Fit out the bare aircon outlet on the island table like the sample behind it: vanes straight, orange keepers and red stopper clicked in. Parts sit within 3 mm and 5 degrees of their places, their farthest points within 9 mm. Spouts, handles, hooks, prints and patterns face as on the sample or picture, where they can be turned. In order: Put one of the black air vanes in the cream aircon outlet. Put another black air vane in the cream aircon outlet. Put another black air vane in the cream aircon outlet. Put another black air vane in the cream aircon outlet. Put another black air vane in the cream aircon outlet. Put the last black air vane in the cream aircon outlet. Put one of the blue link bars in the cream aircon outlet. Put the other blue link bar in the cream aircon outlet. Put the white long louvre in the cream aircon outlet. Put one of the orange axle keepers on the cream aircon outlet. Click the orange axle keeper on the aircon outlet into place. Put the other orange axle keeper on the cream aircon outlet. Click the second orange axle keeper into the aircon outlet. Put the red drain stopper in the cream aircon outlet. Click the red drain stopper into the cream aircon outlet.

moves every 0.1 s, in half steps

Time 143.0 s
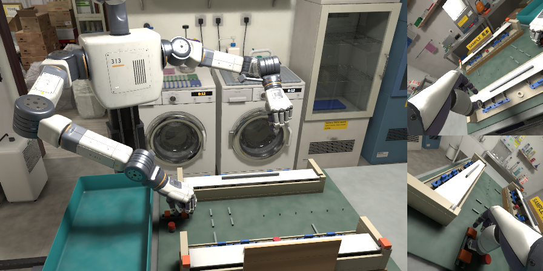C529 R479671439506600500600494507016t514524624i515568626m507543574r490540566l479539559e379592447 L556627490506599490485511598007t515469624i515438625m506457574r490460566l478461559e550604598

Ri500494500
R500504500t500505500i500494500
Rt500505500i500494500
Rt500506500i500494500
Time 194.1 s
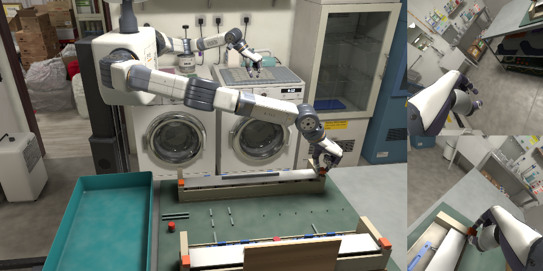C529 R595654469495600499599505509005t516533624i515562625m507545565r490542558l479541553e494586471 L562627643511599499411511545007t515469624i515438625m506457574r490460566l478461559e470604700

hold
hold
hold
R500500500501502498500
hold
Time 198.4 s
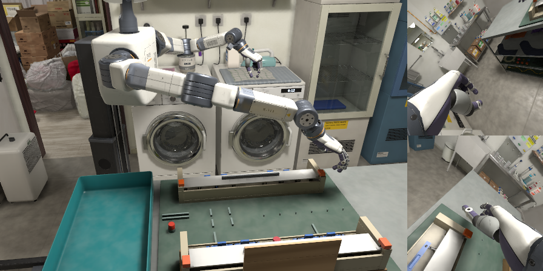C529 R595651469497600499600503509032t571577595i521632608m503617625r484590622l472563602e493582468 L562627643511599499411511545007t515469624i515438625m506457574r490460566l478461559e470604700

Rt490525479i505509492l486555488
Rt494506495i501500501m500507495l497517491
Rt499492507i494478517m499480512r500494504l499502499
Rt494478514i491445527m499432515r502454517l502484509
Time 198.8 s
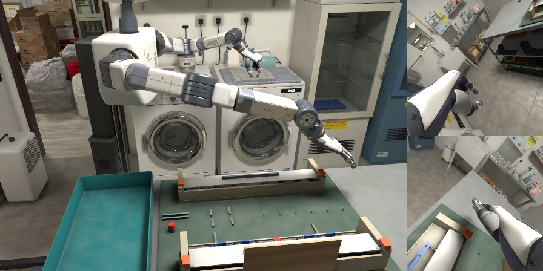C529 R595651469497600499600503509024t560599577i524634607m504643612r483636605l459616592e493582468 L562627643511599499411511545007t515469624i515438625m506457574r490460566l478461559e470604700

Rt482466512i493422520m501404482r505413496l511443508
Rt469458501i498432505m503425455r507417458l518426478
Rt471465493i501461497r505453451l515445459
Rt480477492i501487497r502489470l510481465
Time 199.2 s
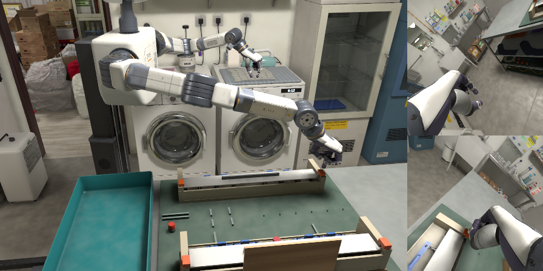C529 R595651469497600499600503509000t532555585i517552626m506545583r490541578l475540576e493582468 L562627643511599499411511545007t515469624i515438625m506457574r490460566l478461559e470604700

Rt492491497i500497499m500498493
Rt495498497i500497499m500499495r500500494l501500495
Rt497499498l500500496
R500502500499502498500t499499498
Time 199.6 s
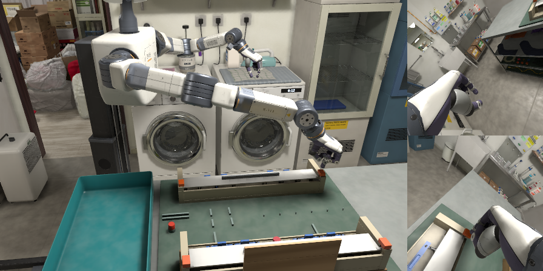C529 R595651469497600498600503509000t521544581i517548624m506543574r490540567l478538560e493582468 L562627643511599499411511545007t515469624i515438625m506457574r490460566l478461559e470604700

R500502500494502494500t499500498
R498504501491502489500
R496508501493500489500
R496514501496500493500
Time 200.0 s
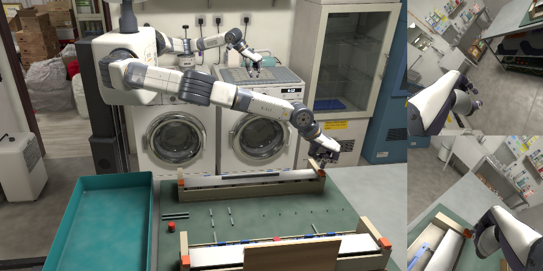C529 R595652469503600494600498508000t521544580i517547624m506543574r490540566l478538559e491580466 L562627643511599499411511545007t515469624i515438625m506457574r490460566l478461559e470604700

R498518499
R500520500
R500520500
R500520500
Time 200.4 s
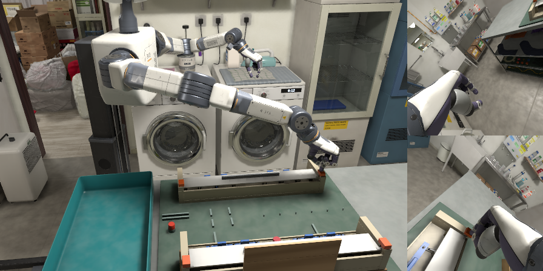C529 R595654469504600494600496508000t521544580i518546624m506543574r490540566l478538559e491581465 L562627643511599499411511545007t515469624i515438625m506457574r490460566l478461559e470604700

R499526502
R500534500499500502500
R498540499
R498544499
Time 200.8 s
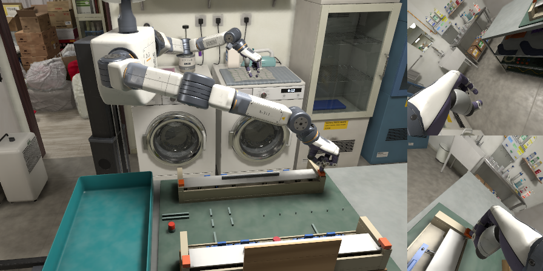C529 R595654469506600494600495507000t521544580i518544623m506543574r490540566l478538559e491582466 L561627643512599499411511545007t515469624i515438625m506457574r490460566l478461559e470604700

R496546499
hold
Ri499507502
Ri499505502
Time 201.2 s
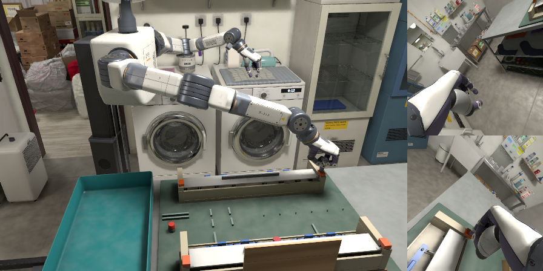C529 R595655469506600494600494507000t521544580i518544623m506543574r490540566l478538559e491583466 L561627643512599499411511545007t515469624i515438625m506457574r490460566l478461559e470604700

hold
Ri499506502
R494538500i499508503
R494528500i499509503
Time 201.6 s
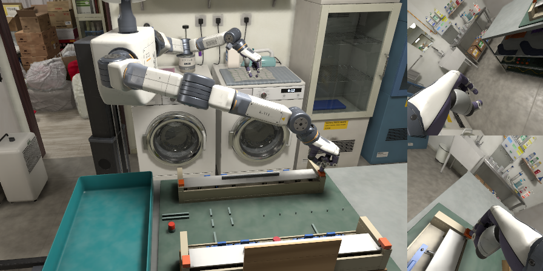C529 R595654469506600494600494507000t521544580i518545623m506543574r490540566l478538559e491583466 L561627643512599499411511545007t515469624i515438625m506457574r490460566l478461559e470604700

R494514500i498509503
R498500501i498510503
R500490500500500506500
R504480499504500507500
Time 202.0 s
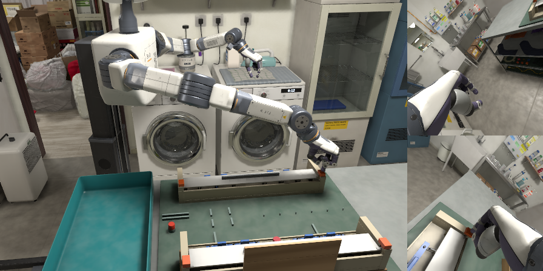C529 R595654469503600494600498507000t521544580i516554626m506543574r490540566l478538559e491581465 L562627643511599499411511545007t515469624i515438625m506457574r490460566l478461559e470604700

R506474500507502512500i500501500
R505476504508500515500i501495499
R505484504509500513500i501494498
R504492501505500510500
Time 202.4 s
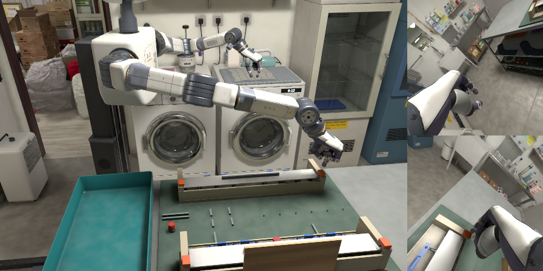C529 R595649470495600499600505507000t521544580i517549625m506543574r490540566l478538559e494583470 L562627643511599499411511545007t515469624i515438625m506457574r490460566l478461559e470604700

hold
Ri500498500
Ri500498499
Ri500499500
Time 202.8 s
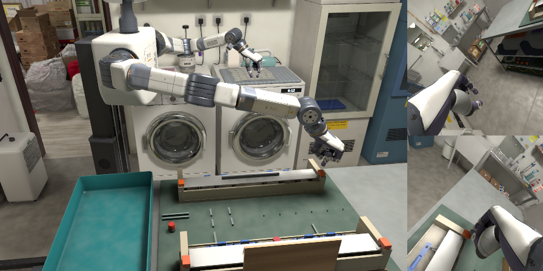C529 R595649470493600499599507507000t521544580i517547624m506543574r490540566l478538559e495583472 L562627643511599499411511545007t515469624i515438625m506457574r490460566l478461559e470604700

hold
Rt500500502i500503501
Rt499498518i498517504
Rt497481538i497537504
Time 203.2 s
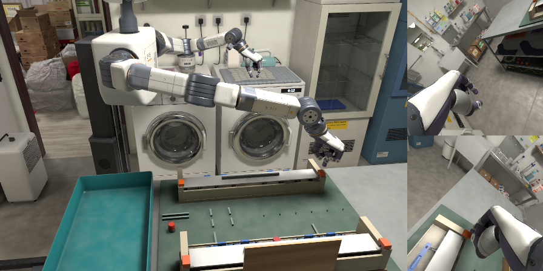C529 R595649470493600499600507507000t520544591i516557627m506543574r490540566l478538559e495583472 L562627643511599499411511545007t515469624i515438625m506457574r490460566l478461559e470604700

Rt495458540i498548500
Rt496448524i500541496l501501500
Rt498463506
R500500500t499483498
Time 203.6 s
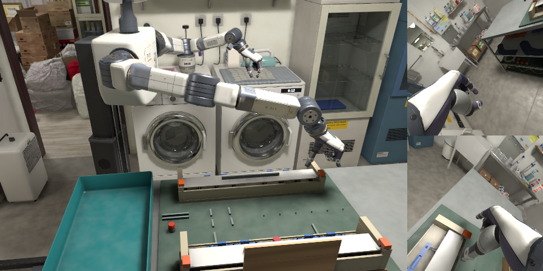C529 R595649470493600499600507507066t516492624i515602625m506543574r490540566l479539559e495583472 L562627643511599499411511545007t515469624i515438625m506457574r490460566l478461559e470604700

Rt499494498
hold
Rt500514501i500488501
Rt500516501
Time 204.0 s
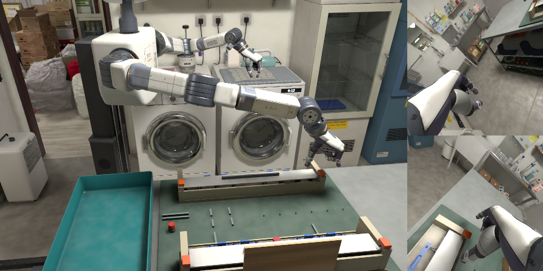C529 R595649470493600499600507507065t515492624i515601625m506543574r490540566l479539559e495583472 L562627643511599499411511545007t515469624i515438625m506457574r490460566l478461559e470604700

Rt500514501i500488500
Rt500511500i500490500
Rt500513500i500489500
Rt500512500i500489500
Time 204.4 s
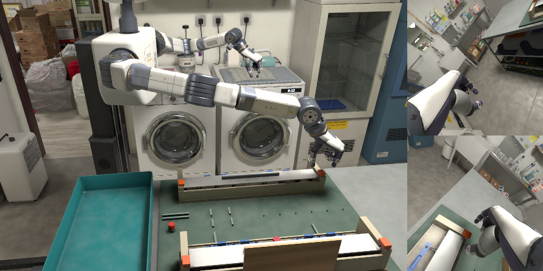C529 R595649470493600499600507507034t515513625i515582626m506543574r490540566l479539559e495583472 L562627643511599499411511545007t515469624i515438625m506457574r490460566l478461559e470604700

Rt500510500i500489500
Rt500509500i500488500
Rt500508500i500495500
Rt500503500i499495500
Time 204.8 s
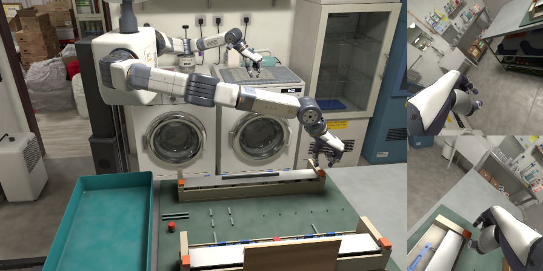C529 R595649470493600499600507507018t515524625i516571626m506543574r490540566l479539559e495583472 L562627643511599499411511545007t515469624i515438625m506457574r490460566l478461559e470604700

Ri499498500
Rt501508498i501489498m500501499r500500499l500500499
Rt500502500i500498500m500501500r500501500l501500500
Ri500501500
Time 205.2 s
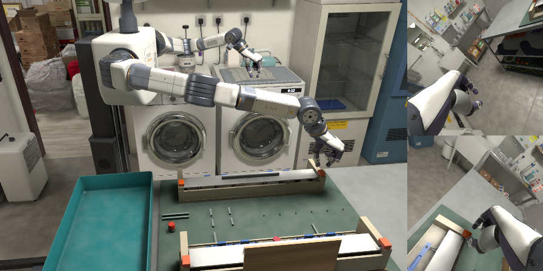C529 R595649470493600499600507507011t516528624i516564625m506544573r490540566l479539559e495583472 L562627643511599499411511545007t515469624i515438625m506457574r490460566l478461559e470604700

Rm500500501l500500501
hold
hold
R500508500r500499500
R500518500
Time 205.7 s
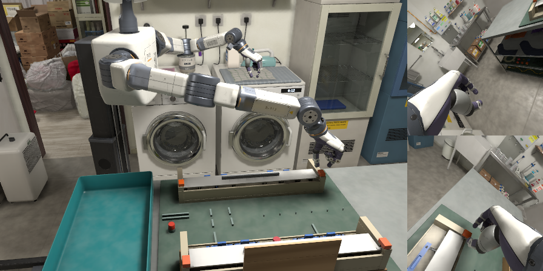C529 R595650470493600499600507507015t515526625i515568625m506544574r490540566l478539560e495584472 L562627643511599499411511545007t515469624i515438625m506457574r490460566l478461559e470604700

R500530500
R500534500
R500532500
R500526500
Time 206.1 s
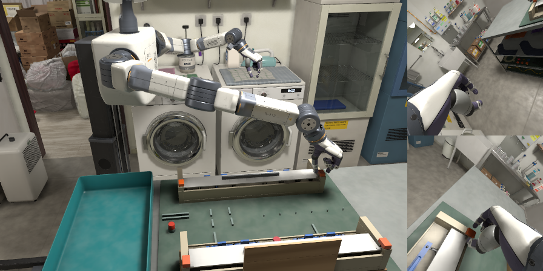C529 R595656470493600499600507507015t515526625i515568625m506544574r490540566l478539560e495587473 L562627643511599499411511545007t515469624i515438625m506457574r490460566l478461559e470604700

R500516500
hold
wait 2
Rt500506500i500495500
hold
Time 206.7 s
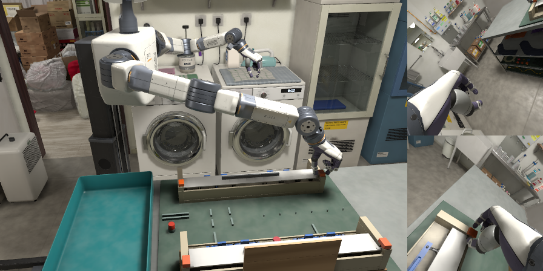C529 R595657470493600499600507507013t515527625i515567626m506544574r490540566l478539560e495589474 L562627643511599499411511545007t515469624i515438625m506457574r490460566l478461559e470604700

Rt500506500i500495500
Rt500505500i500494500
Rt500501500
Rt500503499i500498499
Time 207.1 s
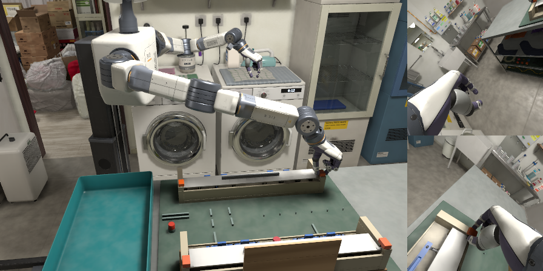C529 R595657470493600499600507507006t515531625i515561626m506544574r490540566l478539560e495589474 L562627643511599499411511545007t515469624i515438625m506457574r490460566l478461559e470604700

Rt500508497i501493497m500500499r500500499l501500499
Rt501514496i502488496m500500497r500500497l501500497
Rt501516495i502486495
Rm500500497r500500497l501500497
R500498500m500500497r500500497l501500497
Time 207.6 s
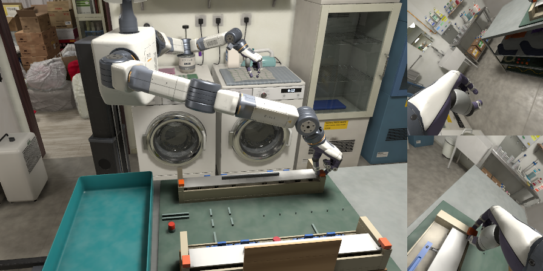C529 R595657470493600499600507507004t515533624i516560625m506544571r490540563l479539556e495589474 L562627643511599499411511545007t515469624i515438625m506457574r490460566l478461559e470604700

R500494500m500500497r500500497
Rm500500497r500500497l500500498
R500494500
Rm500500497r500501497l500500498
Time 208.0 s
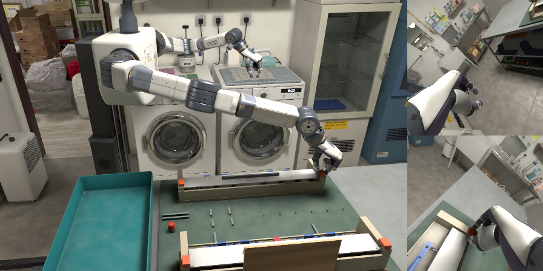C529 R595657469493600499599507507004t515533624i516561625m507544568r490539560l479539554e495588473 L562627643511599499411511545007t515469624i515438625m506457574r490460566l478461559e470604700

hold
R500494500m500500497l500501498
hold
Rm500500497r500501499l500501499
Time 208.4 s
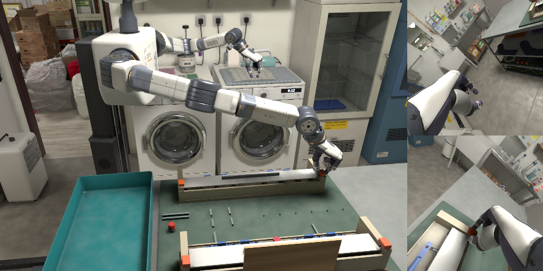C529 R595657469493600499600507507004t515533624i516561625m507544565r490540558l479540552e495588473 L562627643511599499411511545007t515469624i515438625m506457574r490460566l478461559e470604700

hold
hold
Rt501508498i501493498
Rt500499500i500499500m500500501
Rt500498500i500502500
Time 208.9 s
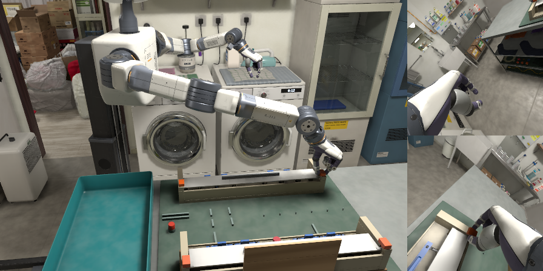C529 R595657469493600499600507507006t515531625i515562626m507544563r490541557l478541551e495588473 L562627643511599499411511545007t515469624i515438625m506457574r490460566l478461559e470604700

Rt500496500i500504500
R499498502502500501500t500491500i500509500m500500502r500499502l500499502
Rt500492500i500507500m500498504l501498503
Rt500496500m500499507r500499506l500499505
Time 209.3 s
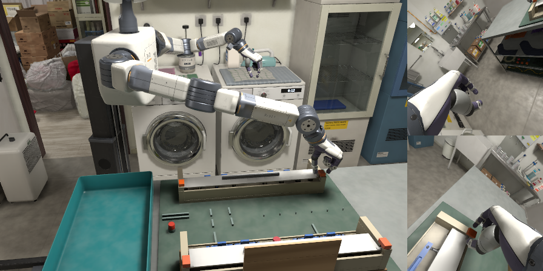C529 R595656470493600500600507507017t515524625i515569625m507544566r491540558l479540553e496588474 L562627643511599499411511545007t515469624i515438625m506457574r490460566l478461559e470604700

Rm500500506r500500504
Rm499501506r500500503l500500502
Rr500500502l501500502
R498496499
